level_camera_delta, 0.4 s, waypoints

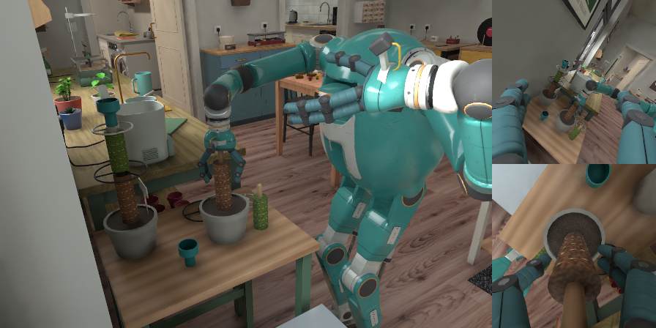R -88 466 956, -1 100 -1, -98 0 21, 70, tips 0 -44 145, 12 43 147, -12 43 146. L 108 130 597, -79 7 61, 53 -44 73, 126, tips 0 75 145, 12 -74 147, -12 -74 147. Base. Camera 665, -2 41 91, 100 4 0

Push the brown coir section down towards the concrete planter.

R500520501501500499501t500500500i500501500m500500500 L499501499500500500500 B500500500
